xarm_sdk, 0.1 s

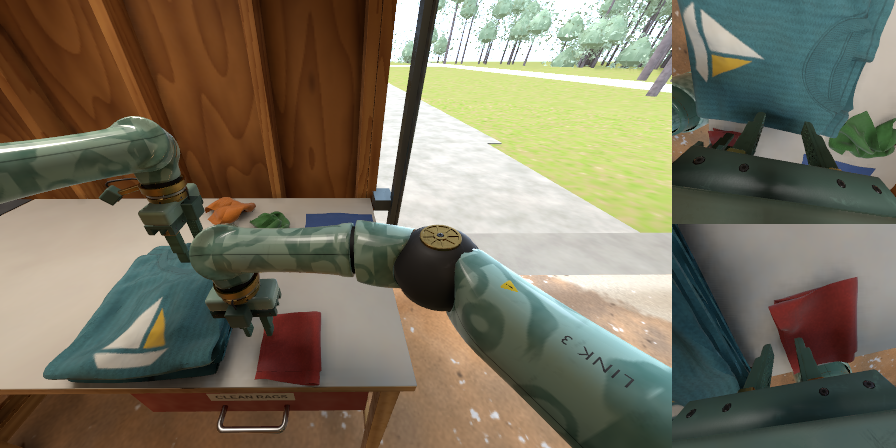R 447 152 875, 0 -6 -100, 0 -100 6, 31. L 562 301 990, 0 0 -100, 100 1 0, 52. Base. Head 0 36. Camera 184 0 1318, 81 0 -58, 0 -100 0
right.set_servo_cartesian([446.6, 152.4, 875.3, 176.5, -0.1, 0.0])
right.set_gripper_position(236)
left.set_servo_cartesian([561.9, 301.1, 989.5, -179.9, -0.1, 90.4])
left.set_gripper_position(399)
base.move(0.0, 0.0, 0.0)
head.move(0.0, 35.5)

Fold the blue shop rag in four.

right.set_servo_cartesian([450.2, 152.9, 899.8, 180.0, -0.1, -0.5])
right.set_gripper_position(282)
left.set_servo_cartesian([561.9, 300.8, 989.7, -179.9, -0.1, 90.4])
base.move(-0.1, 0.1, 0.0)
